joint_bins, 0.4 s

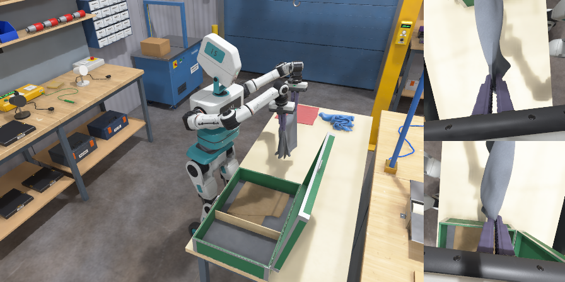R joints 111 5 -76 66 -75 102 -37, 478 42 374, 5 16 -99, 97 24 9, 4. L joints 123 58 -89 102 -66 105 -27, 421 271 373, 12 -12 -99, -96 -25 -8, 8. Torso joints 375. Base. Camera 1176 -1301 1319, -56 60 -57, 75 66 -4

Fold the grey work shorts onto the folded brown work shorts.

137 144 132 135 125 132 121 5 139 106 129 119 127 126 140 9 128 128 128 128
